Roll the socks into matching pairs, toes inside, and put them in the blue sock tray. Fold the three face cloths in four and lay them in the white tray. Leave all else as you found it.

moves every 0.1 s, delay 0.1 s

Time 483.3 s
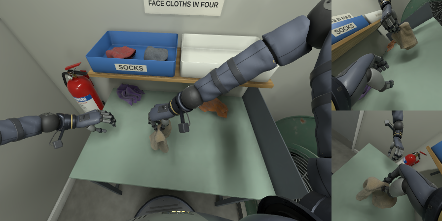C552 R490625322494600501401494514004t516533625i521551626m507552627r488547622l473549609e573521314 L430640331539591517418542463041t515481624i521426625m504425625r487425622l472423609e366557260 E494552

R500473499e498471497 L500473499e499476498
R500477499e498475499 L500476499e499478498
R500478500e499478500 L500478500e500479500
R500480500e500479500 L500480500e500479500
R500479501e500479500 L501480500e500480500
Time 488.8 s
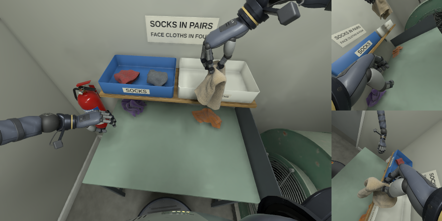C552 R539563343507600499401508513004t516532625i521550626m507552626r488547622l473549609e611515284 L430640331539591517417543463041t515481624i521426625m504425625r487425622l472423609e366559260 E494552

R536497528499500495500e499511510
R536500530499500495500
R536501534500500495500
R536502535500500494500
R536502535499500494500
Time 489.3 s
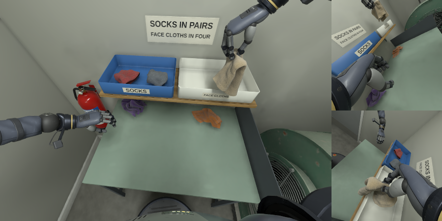C552 R559563360515599498402515513004t516532625i521550625m507551626r488547622l473549609e608519291 L430640331539591517417542463041t515481624i521426625m504425625r487425622l472423609e366559260 E494552

R535503535499500494500
R533503533500500495500
R530504530500499494500
R525506525500500493500
R520512521499500492500
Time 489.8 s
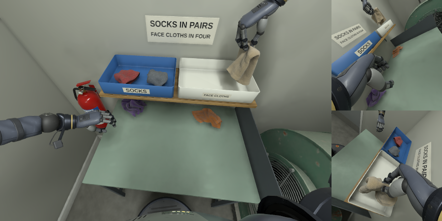C552 R577564377525597497404525512004t516532625i521549625m507551626r488547622l473549609e596522303 L430640331539591517417542463041t515481624i521426625m504425625r487425622l472423609e366559260 E494552

R517526517499500491500
R513538514499500490500
R509536510500500492500
R506526506500500494500
R503513502
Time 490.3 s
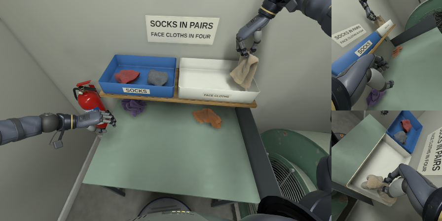C552 R584579384538592495409538512003t516532625i521549625m507551626r488547622l473549609e590530310 L430640331539591517417542463041t515481624i521426625m504425625r487425622l472423609e366559260 E494552

hold
hold
hold
hold
hold
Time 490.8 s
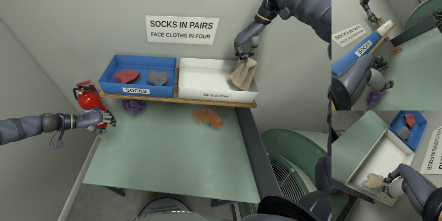C552 R585581385540592495409540512003t515532625i521549625m507551626r488547622l473549609e590530310 L430640331539590517417543463041t515481624i521426625m504425625r487425622l472423609e366559261 E494552

hold
hold
hold
R499506500500500498500
R498512500500500496500
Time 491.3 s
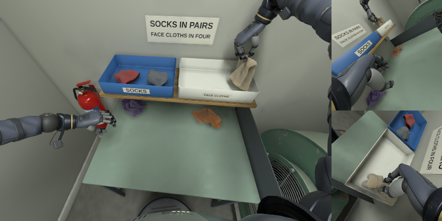C552 R585583385541591495410542512003t515532625i521549625m507551626r488547622l473549609e590530310 L430640331539591517417543463041t515481624i521426625m504425625r487425622l472423609e366559261 E494552

R497518500499500495500
R495520501499500494500
R490519501499500493500e496508504
R486516501499499493500e495509505
R481514501499499493500
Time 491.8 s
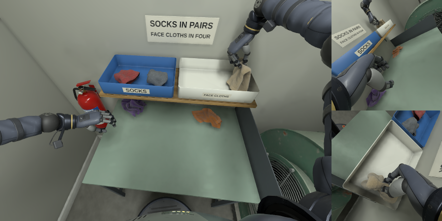C552 R580592385551586493415552511003t515532626i521549625m507550626r488547622l473549609e588534312 L430640331539591517417542463041t515481624i521426625m504425625r487425622l472423609e366559260 E494552

R478512502499500493500
R478510502500500494500
R478509502500500495500
R478508502499500495500
R478507502499500496500
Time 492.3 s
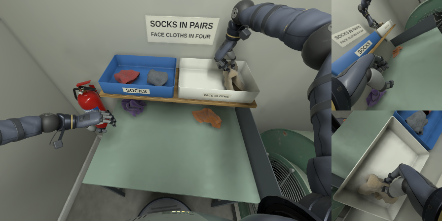C552 R569597386560580492421560510003t515532626i521549625m507550625r488547622l473549609e580535316 L430640331539591517417542463041t515481624i521426625m504425625r487425622l472423609e366559260 E494552

R478507502500500496500
R478508502500500496500
R479509502499500496500
R480510502499500496500
R484508501500500497500
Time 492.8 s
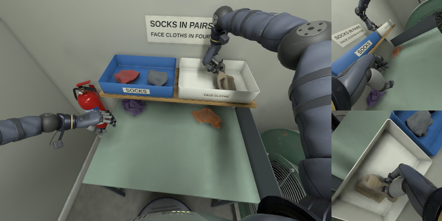C552 R559601387565576492425565510003t515532625i521549625m507550625r488547622l473549609e570538319 L430640331539591517417542463041t515481624i521426625m504425625r487425622l472423609e366559260 E494552

R489505501500500498500
R495503500
hold
hold
hold
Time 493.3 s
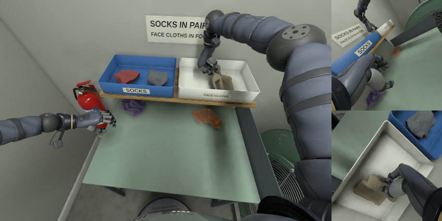C552 R556603388566575492426566510003t515532625i521549625m507550625r488547622l473549609e567539320 L430640331539591517417543463041t515481624i521426625m504425625r487425622l472423609e366559260 E494552

R497501501500500499500
R493503502500500498500
R489506502500500498500
R487507503500500497500
R487509503499500497500
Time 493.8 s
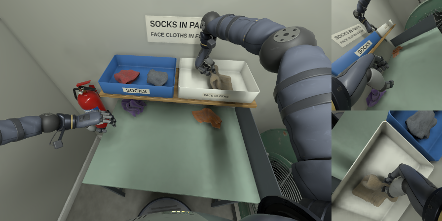C552 R551606389568572491428569510003t515532625i521549625m507550625r488547622l473549609e562541321 L430640331539591517417542463041t515481624i521426625m504425625r487425622l472423609e366559260 E494552

R488510502499500497500
R488510502
R489510502
R490511502501500501500
R491512502
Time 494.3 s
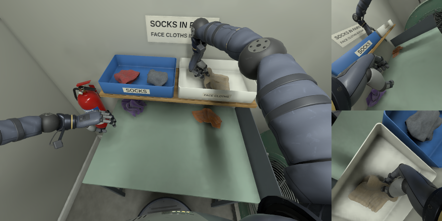C552 R546611390569572491429570509003t515532625i521549625m507550625r488547622l473549609e554547322 L430640331539591517417543463041t515481624i521426625m504425625r487425622l472423609e366559260 E494552

R493509501
R495507500
R498503501500500500500
hold
hold
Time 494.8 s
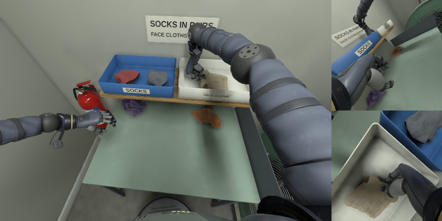C552 R544614390569572491429569510003t515532625i521549625m507550625r488547622l473549609e551550322 L430640331539591517417543463041t515481624i521426625m504425625r487425622l472423609e366559260 E494552

hold
R501499499t505543480
Rt503532487i499489495m498496497r499506500l499505501
Rt501509496i500508500m498509499r499516501l497517501
R499500500500500502500t500492499i499519501m498516500r499523500l499520500
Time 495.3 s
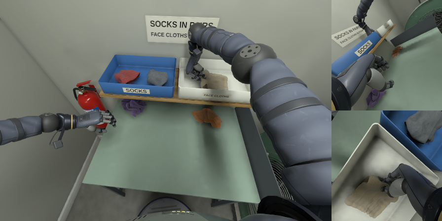C552 R544614390569572491429569510003t515534625i523552626m505554626r487553622l472554610e551550322 L430640331539591517417543463041t515481624i521426625m504425625r487425622l472423609e366559260 E494552

R498501500501500508500t500486499i499520499m499514499r500518500l500520499
R498500500502500515500t500484500i498518498m499515500r501511499l502510499
R499499500502500518500t500493500i500508499m499508500l501506499
R499499500502500519500t500499500i500502500m500504500
R497499500503500517500i500498501
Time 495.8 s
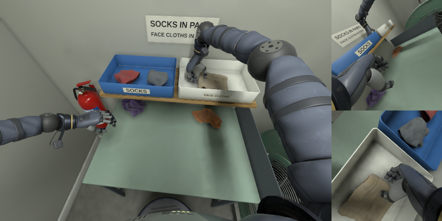C552 R541614391546588494412547511036t515521624i521573625m504572625r487572622l472574609e564547321 L430640331539591517417543463041t515481624i521426625m504425625r487425622l472423609e366559260 E494552

R496499500502500515500e524504496
R495500500502500512500e519507497
R496501500501500510500
R497500501501500509500
R498501500501500507500
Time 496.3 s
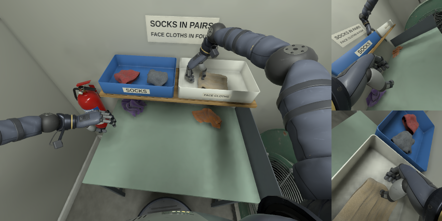C552 R539614391529596497405529512035t515522624i521571625m504572625r487572622l472574609e573550320 L430640331539591517418543463041t515481624i521426625m504425625r487425622l472423609e366559260 E494552

R498501500501500505500
R498500500500500503500
R498500500
R498500500
R498500500
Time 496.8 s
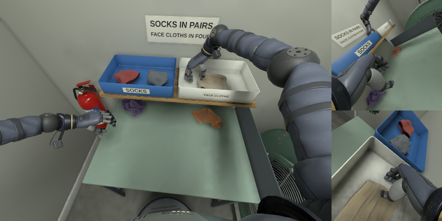C552 R538615391524597497404524513035t515522624i521571625m504572625r488572622l472574609e575551319 L430640331539591517417543463041t515481624i521426625m504425625r487425622l472423609e366559260 E494552

hold
hold
hold
R503499500501500506500t500502500i500497500m500498500r500498500l500497500
R505498500502501512500t500510500i500495500m500495500r500495500l500494500
R507498499502501515500i500495500
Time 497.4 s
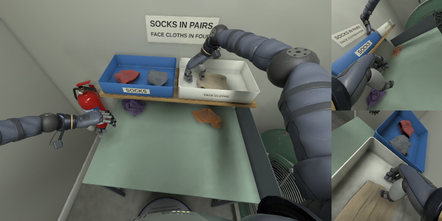C552 R538614391519598498403519513033t515523624i521570625m504571625r488571622l472573609e579552318 L430640331539590517418543463041t515481624i521426625m504425625r487425622l472423609e366559260 E494552

R506498498502500515500t500504500i500495500m500495500r500495500l500495500
R504498499502500515500t500503500i500495500m500495500r500495500l500496500
R500498500502500515500
R497498500502500515500t501507499i500496499m500499500r500495500l500495500
R495499500502500515500t500501500i500499500m500499500r500499500l500499500
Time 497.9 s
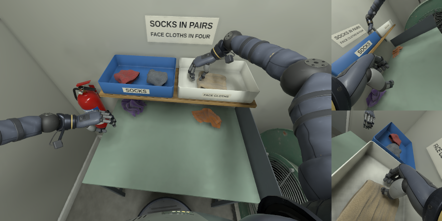C552 R538613391491600501401491514017t515531624i521563625m504563625r488563622l472566609e586558315 L430640331539591517417542463041t515481624i521426625m504425625r487425622l472423609e366559260 E494552

R493499501502500515500t500505499i500496499m500498500r500495500l501494500
R492499501502500515500t499497500i500501500m500499500r500501500l501501500
R490499501502500514500
R490499501502500514500t500497501r500503500
R489499501502500515500
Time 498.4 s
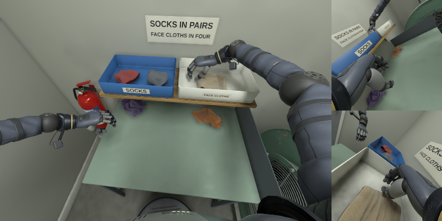C552 R533612392465594505407465513015t515532624i521562625m504562625r488562622l473564609e587565314 L430640331539591517417542463041t515481624i521426625m504425625r487425622l472423609e366559260 E494552

R490500500502500514500
R491500500501500509500
R492500500
R493500500
R495500500
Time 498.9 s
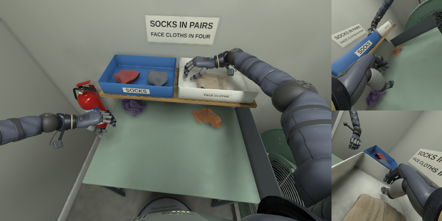C552 R527612392450586507415449512016t515531624i521562625m504563625r487563622l473564609e586570313 L430640331539591517417542463041t515481624i521426625m504425625r487425622l472423609e366559260 E494552

hold
hold
hold
hold
R503491499500500496500
R506483498499500491500
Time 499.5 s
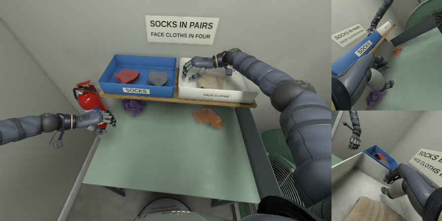C552 R527612392451587507414450512016t515531624i521562625m504563625r487563622l473564609e586569313 L430640331539591517417542463041t515481624i521426625m504425625r487425622l472423609e366559260 E494552

R511481497499499487500
R517487496498499484500
R523493495498500483500
R528498495498500483500
R531501494497500483500
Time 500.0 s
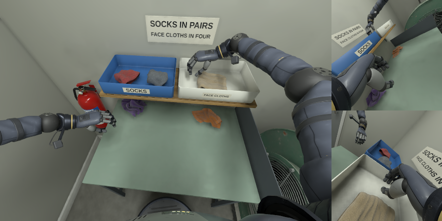C552 R537606390475597504404475512016t515531624i521562625m504563625r487563622l473564609e591557313 L430640331539590517418543463041t515481624i521426625m504425625r487425622l472423609e366559260 E494552

R530504494497500484500
R526512495498500486500
R520519496499500489500
R511520497499500494500
R505518499
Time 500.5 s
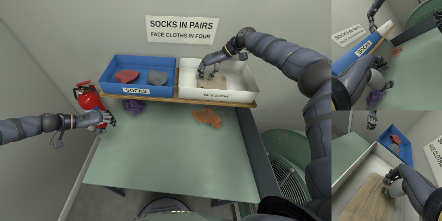C552 R551612387500600501401500513016t515531625i521562625m504563625r487563622l473564609e593554312 L430640331539591517417543463041t515481624i521426625m504425625r487425622l472423609e366559261 E494552

R501511500
hold
hold
Ri501500501
hold
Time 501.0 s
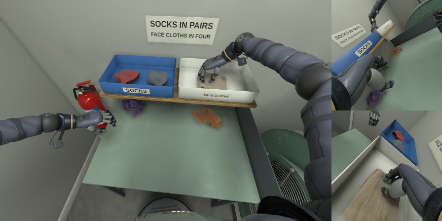C552 R551615387500600500401500513016t515531625i521562626m504562625r487563622l473564609e593556312 L430640331539591517417543463041t515481624i521426625m504425625r487425622l472423609e366559261 E494552

R497501500
R493501500t499500500
R489501501m499500501
R486502501i500501500
R485502502
R485502502
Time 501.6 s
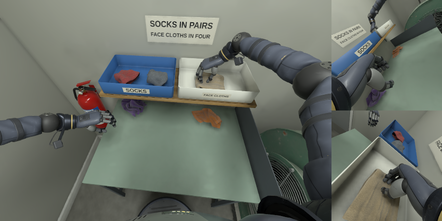C552 R546615388500600500401500513015t514531625i521561625m504562625r487563622l473564609e591556313 L430640331539591517417543463041t515481624i521426625m504425625r487425622l472423609e366559261 E494552

R485501501i500502500
R485501501
R485501501t501501499m500501500
R485502502i500502500r500501500
R485502502m501502500
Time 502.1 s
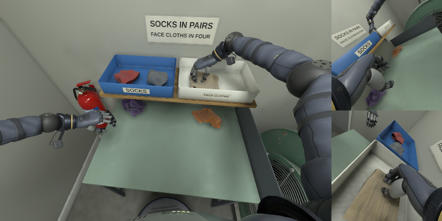C552 R539615389500600500401500513016t515531624i521562625m504562625r488563622l473564609e587556315 L430640331539591517417542463041t515481624i521426625m504425625r487425622l472423609e366559261 E494552

R486502501
R488501501m500501500r500498500l500498500
R492501500t500504499i500499500m500498500r500495500l500495500
R496501500t501509498i500496499m500497499
Rt501513496i500494498m500497499
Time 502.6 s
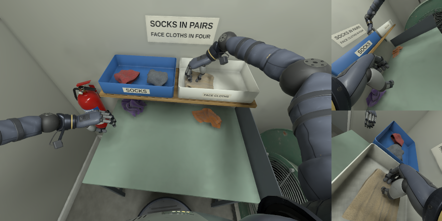C552 R534615389500600500401500513014t515533623i521562625m504561625r487560621l473561609e584556316 L430640331539591517417543463041t515481624i521426625m504425625r487425622l472423609e366559261 E494552

Rt501509497i500496499r500498500
Rt500503499m500499500l500499500
R500501500t500497502i500501501
R501498500t499495502i500502501m500502501r500501500l500501500
R502493500t499489502i500508501m500507501r500507501l499507501
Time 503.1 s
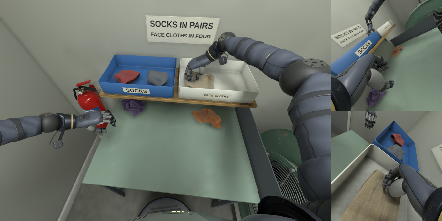C552 R534615389500600500401500513002t516541622i521558624m504558624r487557621l473559609e584556316 L430640331539590517417543463041t515481624i521426625m504425625r487425622l472423609e366559260 E494552

R503486499500500501500t499483502i500514501m500513501r500509500l499513501
R505479498501500502500t500482502i500514501m500514501r500513500l501512500
R507475498501501504500l501509500e511487495
R507474497501502505500i500504500r500508500l500507499
R509475496501503505500
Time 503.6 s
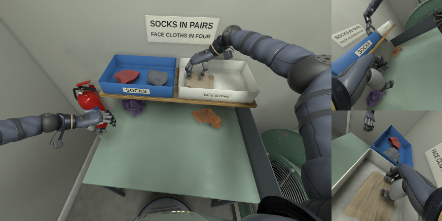C552 R536606388496600501401496514038t515521624i521573625m504574625r487571622l473573610e589550314 L430640331539591517417543463041t515481624i521426625m504425625r487425622l472423609e366559260 E494552

R509476494501504505500r500503500
R510476493501506506500l500501500
R510477491501507506500
R510480491501506505500
R508485492501504504500
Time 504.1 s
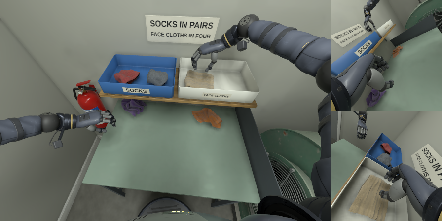C552 R541592384486599504404485524040t515520624i521574625m504574625r487575622l472577609e601546307 L430640331539591517417543463041t515481624i521426625m504425625r487425622l472423609e366558260 E494552

R505490495500502503500
R501496498
hold
hold
hold
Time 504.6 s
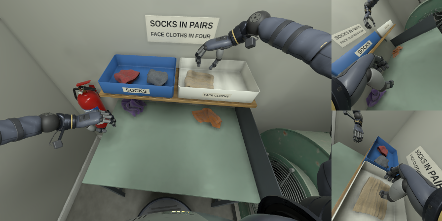C552 R542589383483598505405483526040t515520624i521574625m504574625r487575622l472577609e604546305 L430640331539591517417543463041t515481624i521426625m504425625r487425622l472423609e366558260 E494552

R499499494501502503500
R497498488503503507500
R495497481504504511500
R494497477504505513500
R494498474504505514500
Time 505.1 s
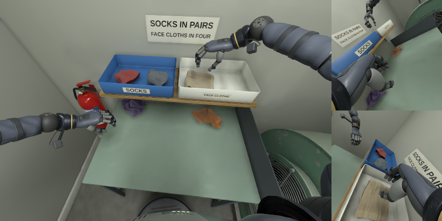C552 R540589378473596510409471529040t515520624i521574625m504574625r487575622l472577609e613549297 L430640331539590517418543463041t515481624i521426625m504425625r487425622l472423609e366558260 E494552

R495500474505505514500
R496501474506506514500
R498503473506508513500
R499504471506509512500
R498506470506509511500
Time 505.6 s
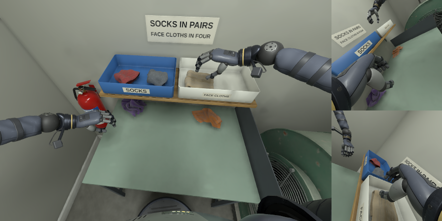C552 R537589363451583526425445536040t515520624i521574625m504574625r487575622l472577609e626556280 L430640331539591517418543463041t515481624i521426625m504425625r487425622l472423609e366559260 E494552

R497507471506509511500
R498509473506509511500
R499508479505508509500
R500507487503506506500
R498506490502504505500
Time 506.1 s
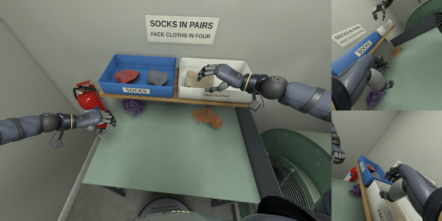C552 R536592351443571541442430541040t515520624i521574625m504574625r487575622l472577609e631563266 L430640332539591517417543463041t515481624i521426625m504425625r487425622l472423609e366559261 E494552

R498506490502503505500
R499508490502504504500
R501512490502506502500
R501515488501506500500
R501517488500507500500
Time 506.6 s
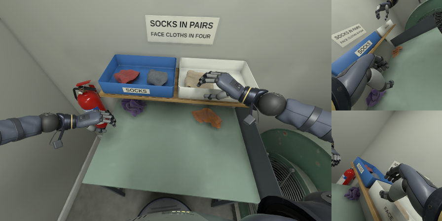C552 R536596346443567548449426543040t515520624i521574625m504574625r487575622l472577609e632573257 L430640331539591517417543463041t515481624i521426625m504425625r487425622l472423609e366559260 E494552

R501519488500508500500
R504530487500510500500
R507540485500511500500
R508545487498513499500e477549459
R508544492496513497500e476541466
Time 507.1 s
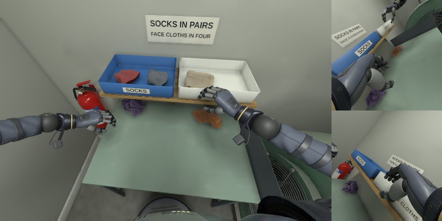C552 R539614339454567558458426553040t515520624i521574625m504574625r487575622l472577609e625595240 L430640331539591517417543463041t515481624i521426625m504425625r487425622l472423609e366559260 E494552

R507541496493511495500
R507539500490509494500
R507537502488509494500
R507535502488509494500
R507534501488509494500
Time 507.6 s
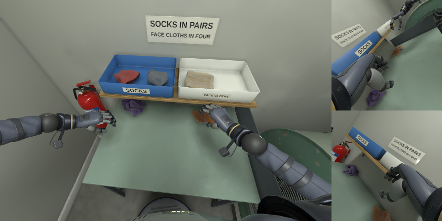C552 R543633339470580553462439570040t515520624i521574625m504574625r487575622l472577609e618605235 L430640331539591517417543463041t515481624i521426625m504425625r487425622l472423609e366559260 E494552

R507532502489509493500
R505526502491508494500
R504518502493505496500
R502510501496503498500
R502503501
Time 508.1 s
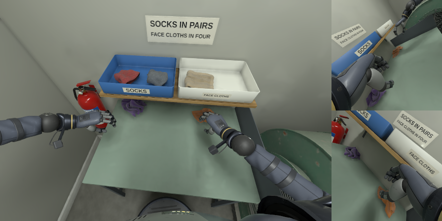C552 R546648339484590541467456583040t515520624i521574625m504574625r487575622l472577609e614609238 L430640331539591517417543463041t515481624i521426625m504425625r487425622l472423609e366559260 E494552

hold
hold
hold
R499503500 L500503500
R500509500e501508501 L500509500e500509499
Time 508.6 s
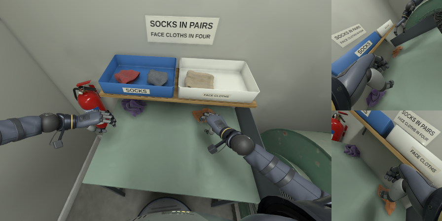C552 R547648339485590541468456584040t515520624i521574625m504574625r487575622l472577609e613610238 L430641331539591517417543463041t515481624i521426625m504425625r487425622l472423609e366559261 E494552

R500516500e502516502 L500516500e499517499
R500521500e501522501 L500522500e499523499
R500526500e498524499 L500526500e500525500
R500526500e498523499 L500526500e501524501
R500522500e499521500 L500523500e500521501
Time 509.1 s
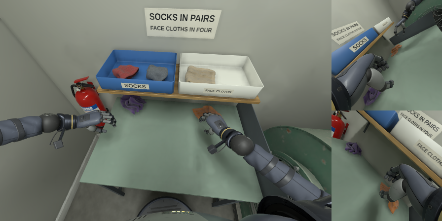C552 R547649339485590541468456584040t515520624i521574625m504574625r487575622l472577609e613611237 L430642331539591517417542463041t515481624i521426625m504425625r487425622l472423609e366561261 E494552

R500520500e500521500 L500520500e500520500
R500522500e500522500 L500521499e500521499
R500521500e500522500 L500521500e500521499
R500520500e500521500 L500521500e500521500
R500520500e500520500 L500520500e500520500
